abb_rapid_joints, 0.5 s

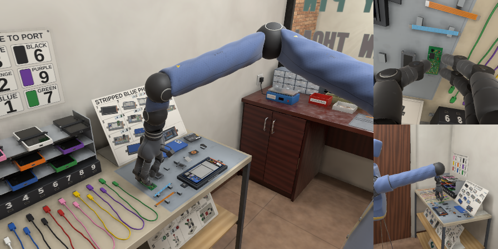R joints 107 7 -108 94 -70 6 68, 787 147 52, 18 5 -98, -31 95 0, 17, tips 0 -20 176, 15 19 178, -15 19 178. Torso joints 570. Base. Camera 84 557 636, 69 -58 -42, -65 -76 -1
MoveAbsJ [107.4,7.3,-108.0,93.5,-69.6,6.1,68.4], vmax, fine, tool0;
g_MoveTo 16.8;
Set_thumb [0.0,-20.3,176.4];
Set_index [15.2,19.0,177.7];
Set_middle [-15.2,19.0,178.3];
Set_torso [569.7];
Set_base [0.0,0.0,0.0];

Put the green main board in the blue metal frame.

MoveAbsJ [106.6,6.8,-108.0,93.8,-70.6,4.1,75.5], vmax, fine, tool0;
g_MoveTo 16.4;
Set_thumb [0.0,-19.9,175.8];
Set_middle [-15.2,19.3,178.0];
Set_base [-0.1,0.0,0.0];
